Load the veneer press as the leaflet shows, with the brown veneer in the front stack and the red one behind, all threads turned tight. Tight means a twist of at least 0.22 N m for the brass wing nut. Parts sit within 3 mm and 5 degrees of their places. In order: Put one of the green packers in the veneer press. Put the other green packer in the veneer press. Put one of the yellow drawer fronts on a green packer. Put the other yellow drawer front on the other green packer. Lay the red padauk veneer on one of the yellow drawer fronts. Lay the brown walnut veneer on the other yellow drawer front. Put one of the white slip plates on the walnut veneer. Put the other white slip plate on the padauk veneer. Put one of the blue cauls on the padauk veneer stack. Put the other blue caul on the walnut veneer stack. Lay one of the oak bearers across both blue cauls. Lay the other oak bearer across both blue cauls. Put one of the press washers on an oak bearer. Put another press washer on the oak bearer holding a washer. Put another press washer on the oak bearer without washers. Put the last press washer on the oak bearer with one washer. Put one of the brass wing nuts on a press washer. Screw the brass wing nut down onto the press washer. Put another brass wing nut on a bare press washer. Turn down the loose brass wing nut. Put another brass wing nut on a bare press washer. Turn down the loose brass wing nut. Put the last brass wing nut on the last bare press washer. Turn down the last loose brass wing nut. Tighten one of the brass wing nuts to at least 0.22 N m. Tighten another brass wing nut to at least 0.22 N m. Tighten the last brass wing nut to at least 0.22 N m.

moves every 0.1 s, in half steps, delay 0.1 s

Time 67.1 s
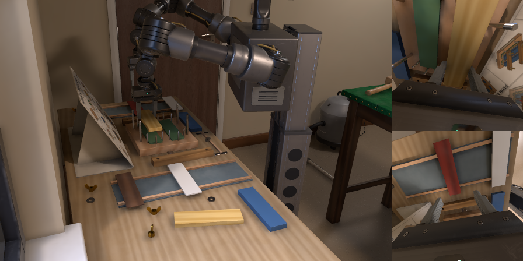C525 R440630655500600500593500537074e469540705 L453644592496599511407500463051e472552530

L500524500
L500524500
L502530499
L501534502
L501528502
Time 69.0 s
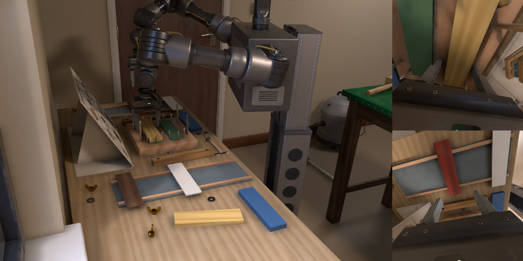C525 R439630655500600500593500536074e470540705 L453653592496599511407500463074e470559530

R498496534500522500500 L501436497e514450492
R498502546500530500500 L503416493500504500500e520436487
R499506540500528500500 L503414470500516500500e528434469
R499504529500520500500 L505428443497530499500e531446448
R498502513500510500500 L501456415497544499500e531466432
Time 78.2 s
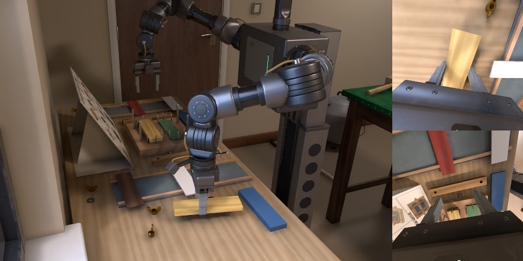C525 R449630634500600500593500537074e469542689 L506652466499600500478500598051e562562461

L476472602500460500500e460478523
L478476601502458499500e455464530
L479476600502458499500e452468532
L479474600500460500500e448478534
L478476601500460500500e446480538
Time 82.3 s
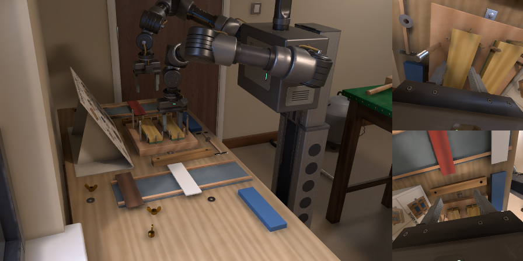C525 R448630634500600500593500537074e469542689 L478654587500600500407500463051e505559537

hold
L502502499500500500523
hold
L502500499
hold
hold
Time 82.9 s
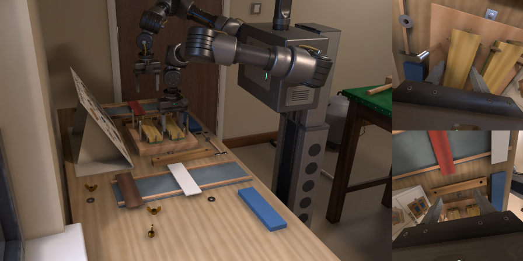C525 R448630634500600500593500537074e469542689 L479654587500600500407500463073e505559537

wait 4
L500500500
hold
L502500499
hold
hold
hold
R495504508 L500486500
R492510517 L499468498
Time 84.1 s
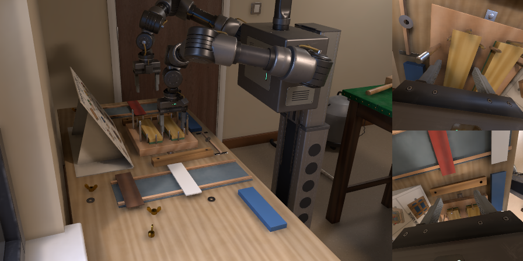C525 R448630634500600500593500538074e469542690 L479654587500600500407500463074e505558537

R485516528 L499440494e513452494
R480522536 L500422488
R475526544 L497414472
R472530550 L494424449
R468532555 L489448425
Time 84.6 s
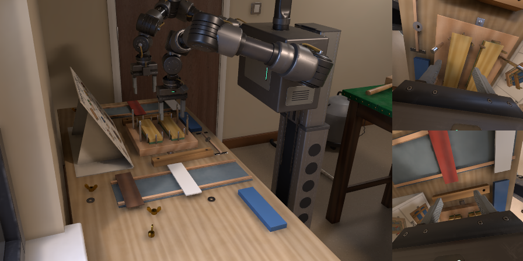C525 R443635644500600500593500538074e469547696 L478636582500600500407500463074e510545531

R468534555 L487476407
R466534556 L486492398e523488431
R468534555 L485496396e526490435
R469532552 L485496396
R473528547 L487496400
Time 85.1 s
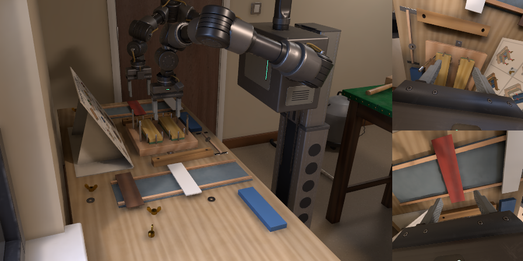C525 R435645658500600500593500538074e470553704 L474631557500600500407500463074e516541513

R478524540 L488496409
R481520533 L489496422
R485514526 L493496443
R491510520e500514507 L496498463
Re499514506
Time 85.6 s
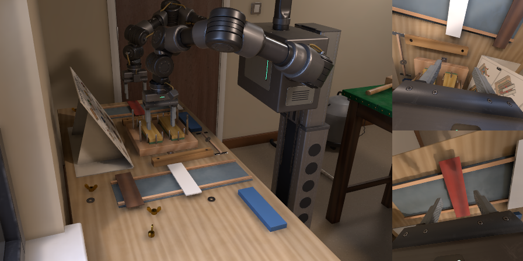C525 R429650667500600500593500538074e470557707 L472630537500600500407500463074e521542504

L500500496
R500500500 L500500500
L500500500500498500500
hold
hold
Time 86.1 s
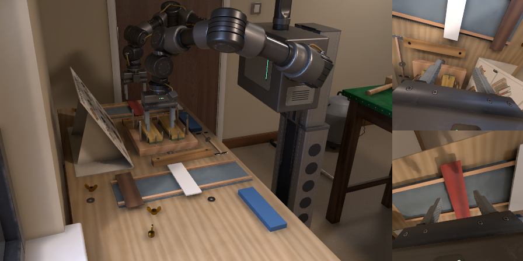C525 R429650668500600500593500538074e470558708 L471630536500600500407500462074e521542504

hold
hold
R501500497
R502500496
hold
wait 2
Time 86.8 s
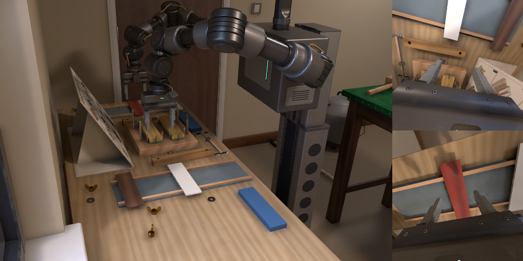C525 R429651668500600500593500537074e470558708 L471630536500600500407500462074e521542504

R498512501
R498526501
R497538502
R496542500
R498536501
R500524500
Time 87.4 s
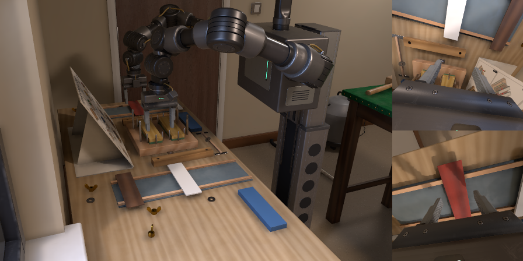C525 R429659668500600500593500538074e468564707 L471630536500600500407500462074e521542504

R500512500 L502500499
hold
hold
hold
R500500500501502502460
R502500499501502502460
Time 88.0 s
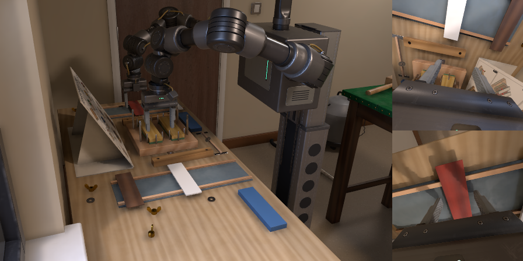C525 R429661668500600500593500537074e468565707 L472630536500600500407500462074e521542504

R502500499502500499460
R502500499501498497460
R500500500500500500490
R501500502500500500490
R500492500500500500490
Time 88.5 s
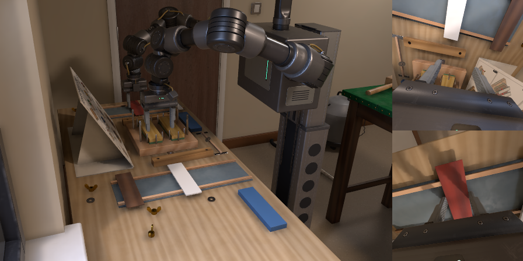C525 R429661668500600500593500537051e468565706 L472630536500600500407500462074e521542504

R501478497
R506460482
R514446458e500462481
R521444435
R527452418
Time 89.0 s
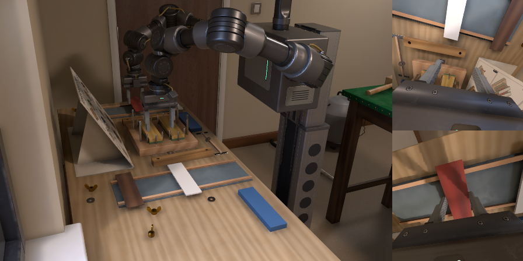C525 R430652662500600500593500537051e468558703 L472630536500600500407500462074e521542504

R528460408
R528466405
R530468404
R532468403e492476430
R532470403e494476426
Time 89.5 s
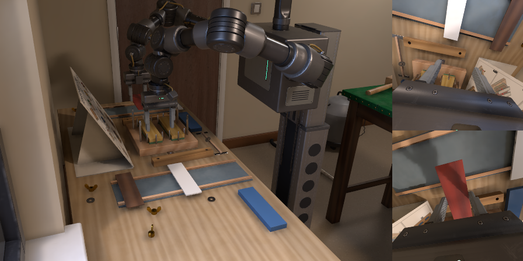C525 R438642638500600501593500537051e465552687 L471630536500600500407500462074e521542504

R533472402e499470418
R532472403e505464417
R532472403e507472416
R530474404e509482419
R530474404e511486415
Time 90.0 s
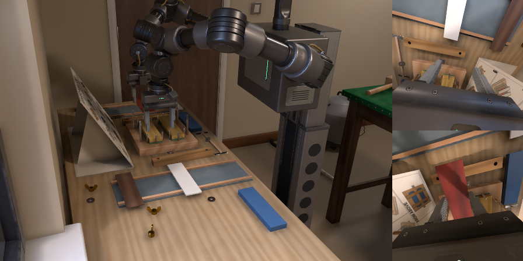C525 R446635612500600501593500537051e466545665 L472630536500600500407500462074e521542504

R529482407e513492419
R528498412e512502424
R522520430
R516542450
R508552471
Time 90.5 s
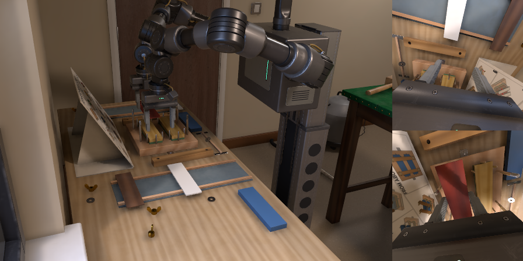C525 R453636589500600501593500537051e469548646 L472630536500600500407500462074e521542504

R503544489
R502526499
hold
hold
hold
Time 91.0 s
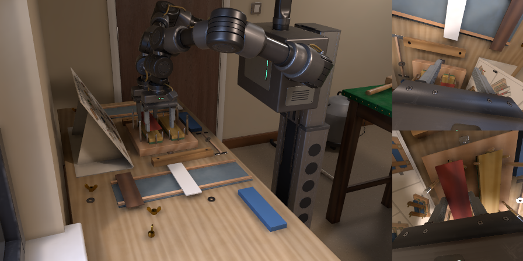C525 R454643588500600500593500537051e468552644 L472630536500600500407500462074e521542504

R500500500
R500506500
R500518500
R500526500
R500530500
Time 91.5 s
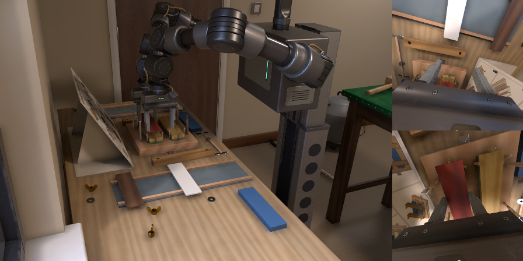C525 R454646588500600500593500537051e467554644 L472630536500600500407500462074e521542504

R500528500
R500524500
R500514500
hold
hold
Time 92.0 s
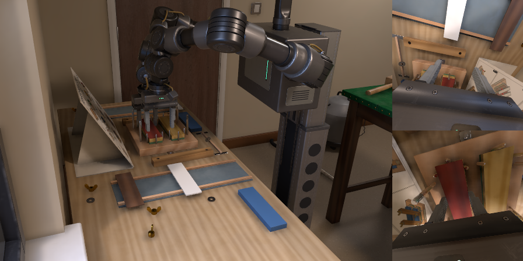C525 R454651588500600500593500537051e466558643 L472630536500600500407500462074e521542504

hold
R500500500500500500523
hold
hold
hold
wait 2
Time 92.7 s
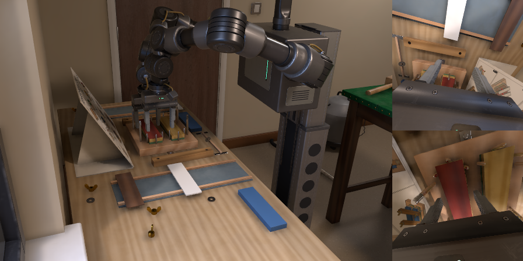C525 R454651588500600500593500537074e466558643 L472630536500600500407500462074e521542504

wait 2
R501486502 L495504489
R501468502 L492510476
R501444506 L488518458
R501426513e509448523 L481522443
R503424531e508442540 L477526432
R505434553e505448558 L475532426
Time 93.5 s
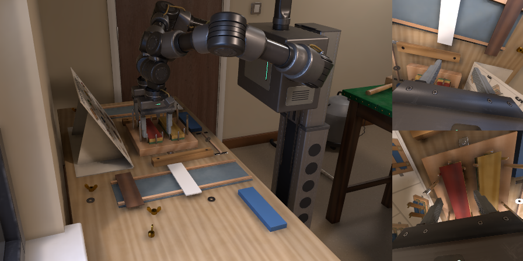C525 R454638590500600500593500537074e468547648 L468634526500600500407500462074e521546500

R506460574e497468579 L474532424
R506482590e493484591 L473532423
R507494599e495490597 L470532422
R508496601e500492599 L471534424
R508496601e506494600 L474532424e485544502
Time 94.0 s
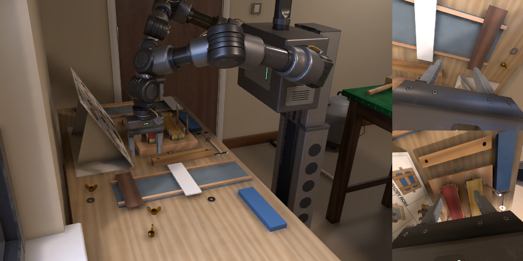C525 R456631612500600500593500537074e467542672 L461643506500600501407501462074e519554498

R509496598e510496595 L476528428e483548506
R508496589e518482583 L479526435e481548512
R506498574e519480566 L481524446
R505498553e515488547 L487518461
R504498533e509496530 L490512473
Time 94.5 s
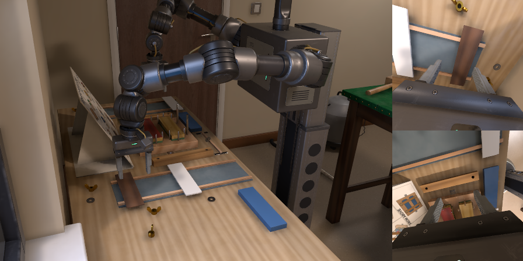C525 R458630634500600500593500537074e471539691 L455650489500600501407501462074e515565501

R503498517
R500498504500500500500 L500502496
hold
R500500500
hold
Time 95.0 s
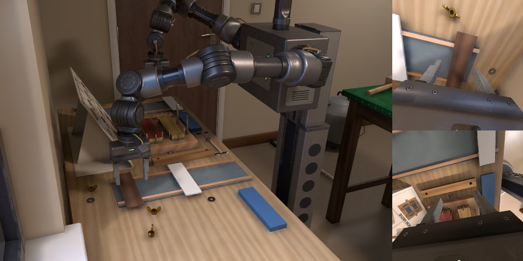C525 R458630637500600500593500537074e472539693 L455651486500600500407500462074e515566502

hold
hold
R498500501
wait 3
L496514500
L492528498500502500500
L492538498
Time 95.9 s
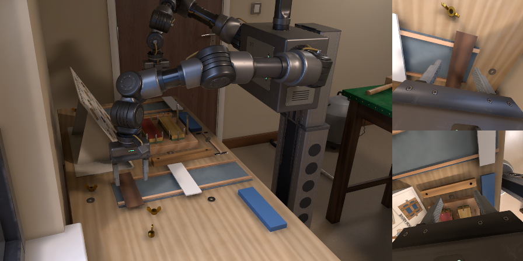C525 R458630637500600500593500537074e472539694 L454655486500600500407500463074e513569503

R500500500 L492540498e487544517
L496536500e491542515
L500526500
L502514499
hold
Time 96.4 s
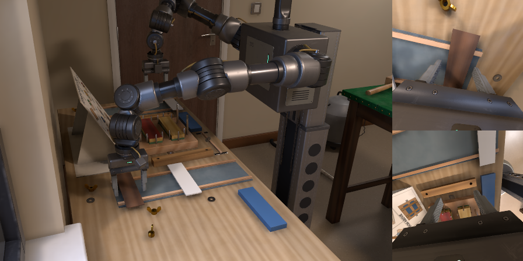C525 R458630637500600500593500537074e472539694 L453662486500600500407500463074e512576506

hold
hold
L500498500500500500460
L500498500500500500460
L500500500500500500460
L500500500500500500460
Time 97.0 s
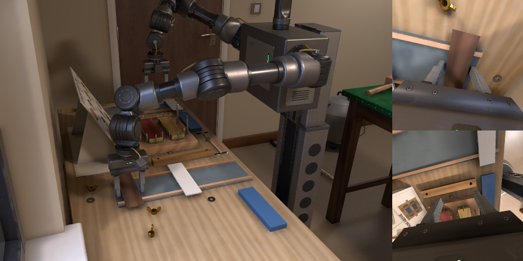C525 R458630637500600500593500537074e472539694 L453661486500600500407500463051e512576506

L501498502500500500490
L504484502500500500490
L511468503500500500490
L536460513
L562458525499500498500
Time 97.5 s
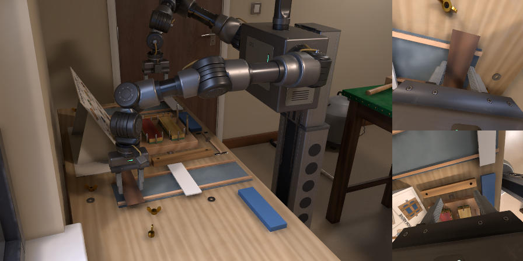C525 R458630638500600500593500537074e472539694 L454657487500600500407500463051e515570499

L584464533
L597474539
L603480542e576466425
L605482543502500499500e570458442
L607484544e563464454
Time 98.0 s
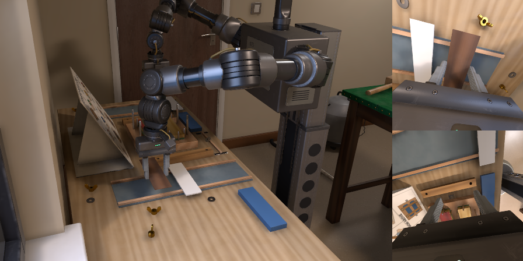C525 R458630637500600500593500537074e472539694 L478650496500600499407499463051e535559478

L607484544e557476460
L606484545e552482466
L600484551
L568480571e505476504
L526478592e465460538
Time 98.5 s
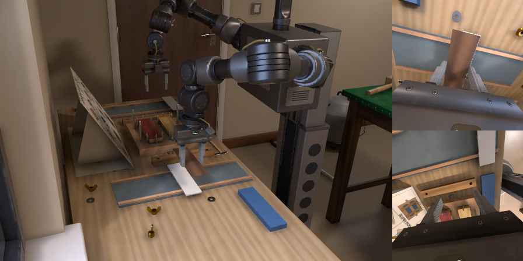C525 R458630637500600500593500537074e472539694 L504645508499600499407499463051e545553472

L492478604e438460564
L469480606e431472571
L459480605e429480579
L460480602e435482580
L462480601e439486585
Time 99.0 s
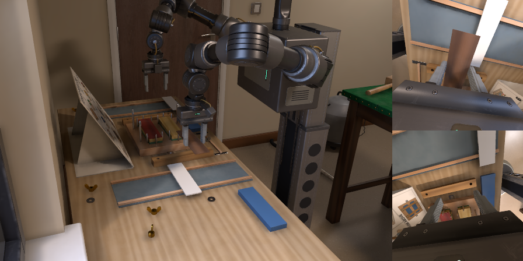C525 R458630638500600500593500537074e472539694 L499640535500600499407500463051e528546491

L460478602e445486586
L459478605e450488590
L458478603e457488590
L460480602e462490594
L459482601e467492595
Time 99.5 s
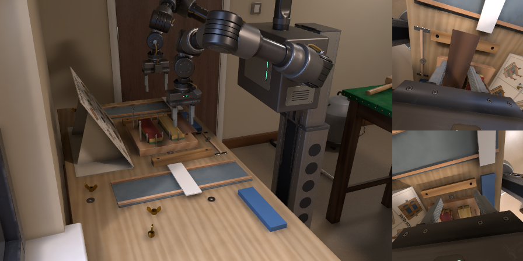C525 R458630638500600500593500537074e472539694 L488634562501600500407500463051e515542515

L461492597
L466504589
L473530571
L482554547
L490554522
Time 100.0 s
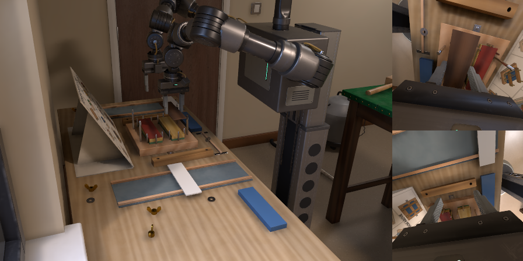C525 R458630638500600500593500537074e472539694 L479636585501600499407500463051e508548536

L496540505
L500520500
hold
hold
L500500500
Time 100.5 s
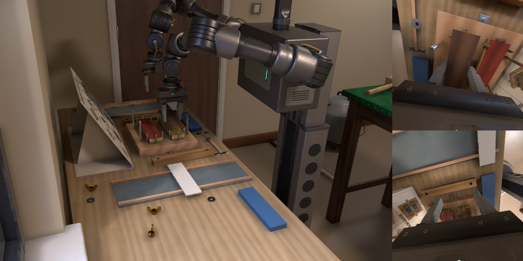C525 R458630638500600500593500537074e472539694 L479644587500600500407500463051e507551537

L500502500
L502510499
L502520499
L500528500
L497530499
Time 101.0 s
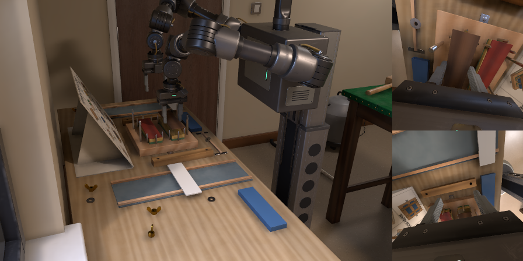C525 R458630638500600500593500537074e472539694 L479646587500600500407500463051e506554537

L499526498
L502518499e498506501
L502510499501500502500
hold
hold
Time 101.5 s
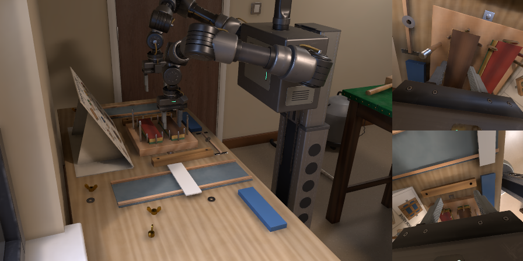C525 R458630638500600500593500537074e472539694 L478651587500600500407500463051e505556537

L500502500
L500502500500500500523
hold
hold
hold
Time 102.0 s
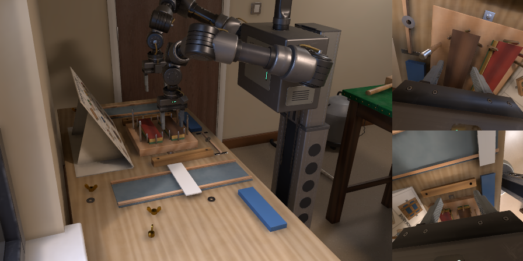C525 R458630638500600500593500537074e472539694 L478652587500600500407500463074e505557537

L500498500
hold
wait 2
R504506514 L499484498
R508512528 L501464497
R513520548 L503436493
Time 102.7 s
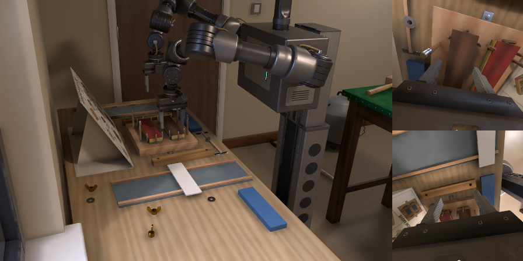C525 R458631640500600500593500537074e472540696 L478648586500600500407500463074e506554537

R519526566 L508416486
R522532578 L512420462
R523534582 L518440437
R524536584e530530578 L523468413e531468422
R524536584e534530578 L526486397e536478410
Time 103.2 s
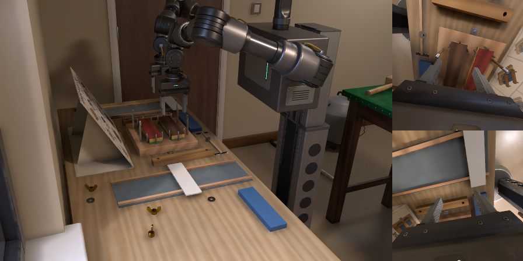C525 R464639660500600500593500537074e477548715 L482631574499600500407499463074e513542524

R523534582e537534576 L528494393
R522534581e540538572 L528494393
R520532574 L527496403
R517526562 L524496417
R512520546 L518498437
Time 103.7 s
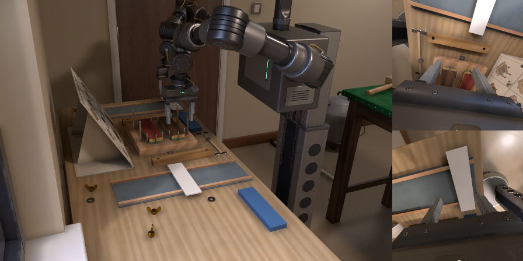C525 R469648680500600500593500537074e488557734 L489630548500600500407500463074e524540501

R508512532 L510500459
R505506516 L505500481
hold
hold
hold
